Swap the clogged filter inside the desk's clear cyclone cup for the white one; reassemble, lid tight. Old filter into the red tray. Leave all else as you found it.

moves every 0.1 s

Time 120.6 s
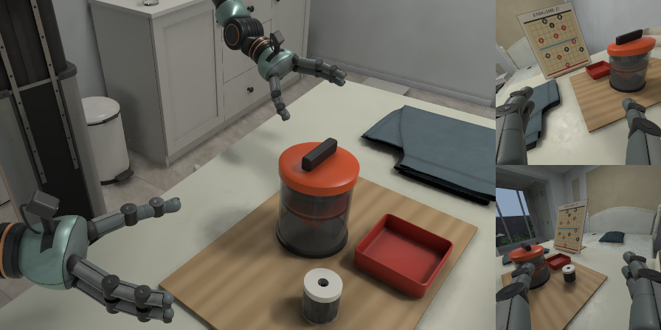C535 R477592343599507508508504400126t500425646i512574647m488574647e365568393 L532605466561529427421530446126t500575645i512426647m488426647e457537556

R499499500t500501500i500499500m500499500 L499499500
R500495499499499502500t500509500i500491500m500491500 L501497494500501501500
R503490497497499506500t500512500i500488500m500488500 L505494484501502502500
R506483495495498510500t500511500i500489500m500489500 L507489472502504504500
R508478493494497514500t500508499i500490499m500490499 L506484462502506506500
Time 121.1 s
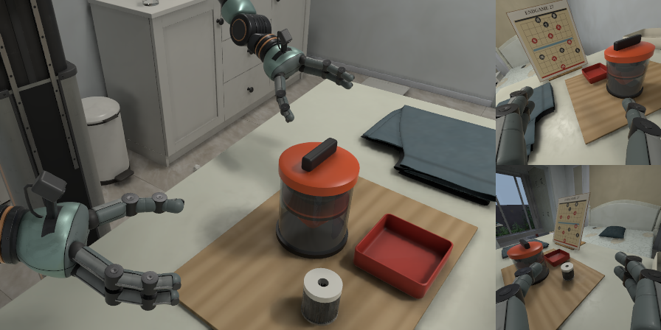C535 R479587341598519510510500401106t500438646i512561647m488561647e366567391 L534602457557533425418527450126t500575645i512426647m488426647e459539554

R509475491493497516500t500506500i500489500m500489500 L502480457502509506500
R509473490492497517500t500506500i500489500m500489500 L498475455501511506500
R509473491492497518500t500506500i500488500m500488500 L493472457501513506500
R509473491492497517500t500507500i500489500m500489500 L487470460500515505500
R510473491492497517500t500508500i500489500m500489500 L482467463500517504500
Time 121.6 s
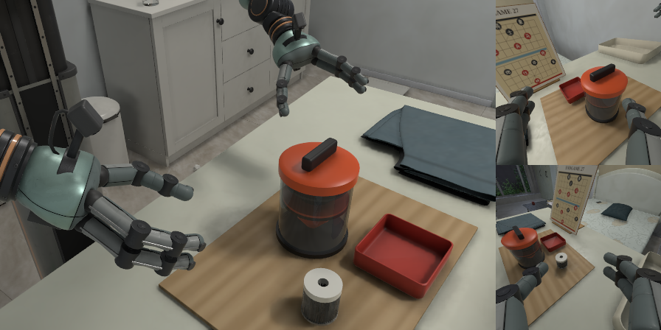C535 R484574336586550510518489402079t500447646i512544647m488544647e376565384 L531588433534539414406518471126t500575645i512426647m488426647e468544548

R510473492492497518500t500509500i500488500m500488500 L479466466500517503500
R510473492492497518500t500509500i500488500m500488500 L477468472500517502500
R509473491492497517500t500509500i500488500m500488500 L477470477499516501500
R509474492492497517500t500508500i500494500m500494500 L480475484499513500500
R510474492492497517500t500511500i500494500m500494500 L484481489499510499500
